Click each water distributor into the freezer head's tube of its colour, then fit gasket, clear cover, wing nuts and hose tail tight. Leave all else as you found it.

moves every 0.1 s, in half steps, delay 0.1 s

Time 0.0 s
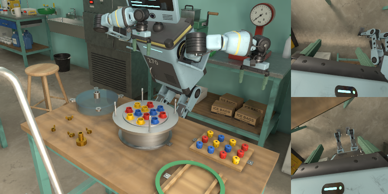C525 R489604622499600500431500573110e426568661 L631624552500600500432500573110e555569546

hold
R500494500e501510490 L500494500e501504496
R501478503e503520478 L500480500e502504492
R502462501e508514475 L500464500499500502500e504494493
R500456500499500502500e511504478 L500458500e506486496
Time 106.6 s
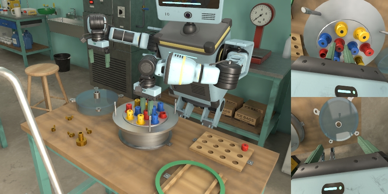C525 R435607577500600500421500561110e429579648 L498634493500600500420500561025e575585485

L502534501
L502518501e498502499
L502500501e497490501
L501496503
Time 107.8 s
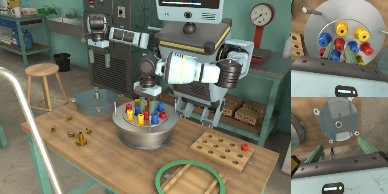C525 R435607576500600500421500561110e429579648 L498633493500600500420500561037e575584485

L500480500
L503458499
L514440496
L532436492
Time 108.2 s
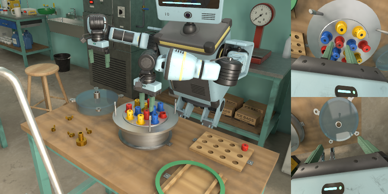C525 R435607576500600500421500561110e429579648 L499627493500600501420500561037e575582485

L561454486
L586478480
L600494476500500500500
L605500475
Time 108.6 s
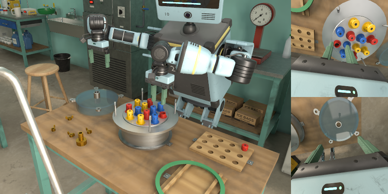C525 R435607576500600500421500561110e429579648 L513619490500600500420500561037e586578482

L605504475
L602504476e600508490
L600512476e602508497
L600520476e602514504
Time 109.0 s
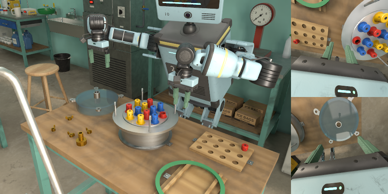C525 R435607576500600500421500561110e429579648 L536619485500600500420499561037e609580478

L598530477e600520509
L595536478
L593542478
L593542478
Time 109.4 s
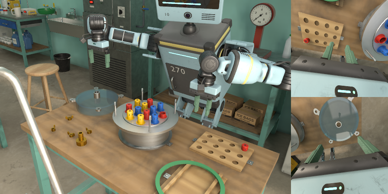C525 R435607576500600500421500561110e429579648 L557626480500600500421499561037e631584480

L593544478
L593544478
L593546478
L592544477
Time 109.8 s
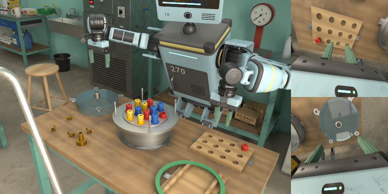C525 R435607576500600500421500561110e429579648 L577636475500600501421499561037e651590487

L591544479498500499500
L586542480
L568538484
L546534488
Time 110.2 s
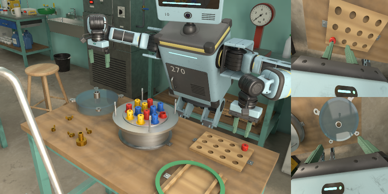C525 R435607576500600500421500561110e429579648 L596645471500600500421500561037e667592499

L525534493
L511532497
L504520499
hold
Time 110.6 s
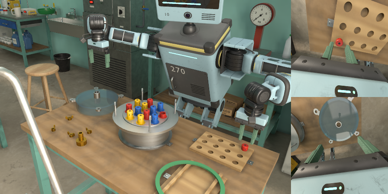C525 R435607576500600500421500561110e429579648 L601652470500600500421500561037e671593503

L500500500
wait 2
L498516499
L498532499
L500536500
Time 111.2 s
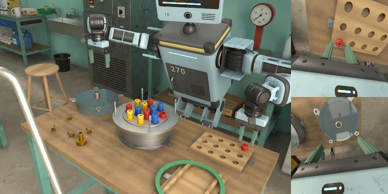C525 R435607576500600500421500561110e429579648 L601653469500600500421500561037e671593503

L500530500
L500518500
hold
hold
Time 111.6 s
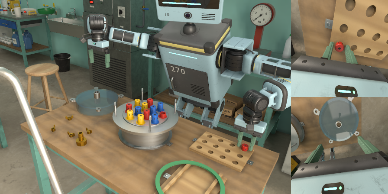C525 R435607576500600500421500561110e429579648 L601660470500600500421500561037e670594502

L500500500500502500478
hold
L500500500500500500500
hold
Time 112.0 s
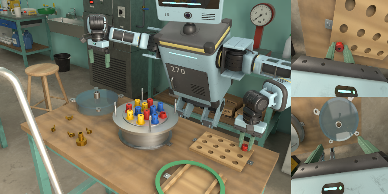C525 R435607576500600500421500561110e429579648 L601660469500600500421500561026e670594502

hold
hold
L500478500
L497452501
L479430506
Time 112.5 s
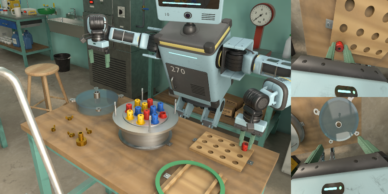C525 R435607576500600500421500561110e429579648 L601657469500600500421500561025e670594502

L458422514
L432428522e455488456
L413440529e438482446
L404444530e422482443
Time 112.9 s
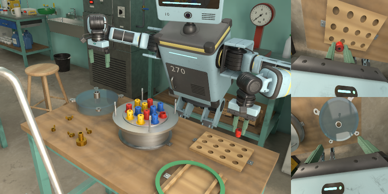C525 R435607576500600500421500561110e429579648 L590641473500600500421500561025e666592498

L404448530e417484446
L405448532e415482451
L405446532e407474457
L403446532e405472463
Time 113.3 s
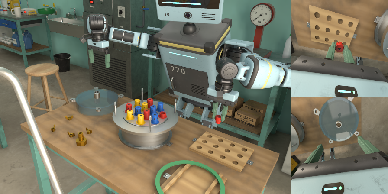C525 R435608576500600500421500561110e429579648 L569630480500600500421500561025e648588486

L404448530e402468470
L402454531502500501500
L399456532
L397470534
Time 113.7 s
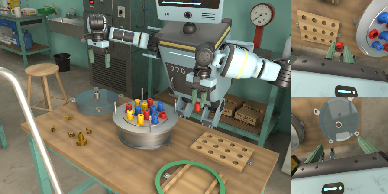C525 R435607576500600500421500561110e429579648 L548619486500600500421500561025e626581479

L397480534
L395492533e393482507
L399504532e403484513
L422528525
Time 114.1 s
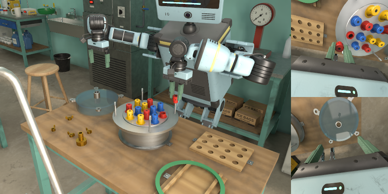C525 R435607576500600500421500561110e429579648 L526615493501600501421500561025e603577479

L448550517
L475556507
L493548502
L500528500
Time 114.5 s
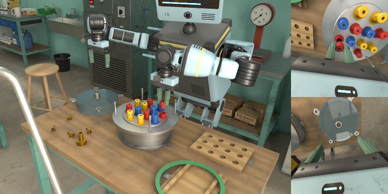C525 R435607576500600500421500561110e429579648 L516625497500600500421500561025e591580480

hold
hold
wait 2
L503508499
L503518499
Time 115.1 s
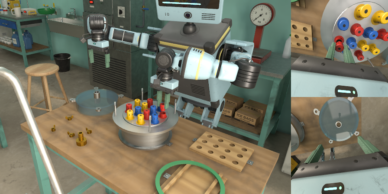C525 R435607576500600500421500561110e429579648 L516627497500600500421500561025e591582480

L502524501
L500524500
L500526500498500499500
L500532500
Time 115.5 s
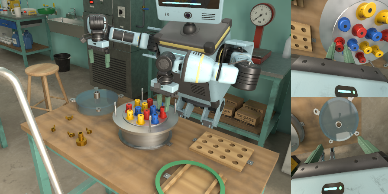C525 R435607576500600500421500561110e429579648 L516631497500600500421500561025e591584479

L500532500
L503538499
L503540499
L503536499
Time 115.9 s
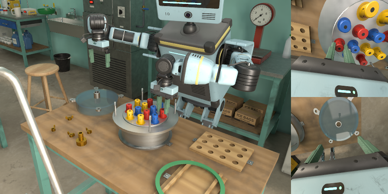C525 R436607577499600500421500561110e429579648 L516634497499600499421500561025e591585479

L503520499
L503502499
L503498499
hold
